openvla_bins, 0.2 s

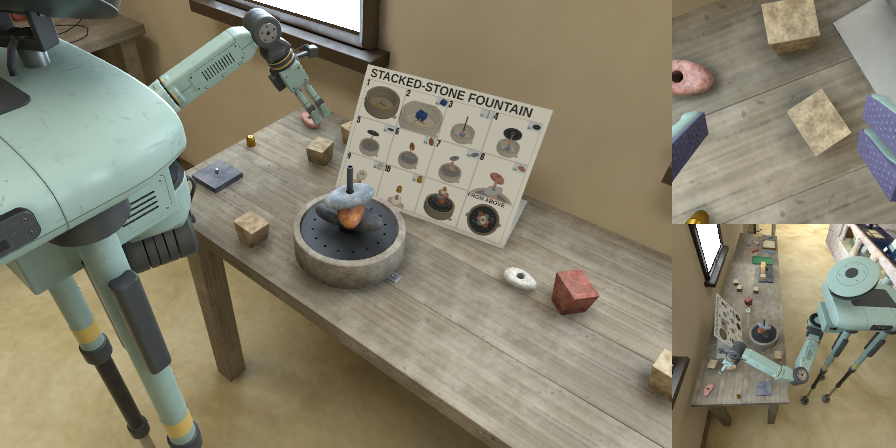R -62 -295 1313, 40 53 75, 46 58 -67, 109. Base. Camera 785, 0 -75 -66

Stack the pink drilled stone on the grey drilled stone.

120 115 162 127 127 126 231 128 128 128
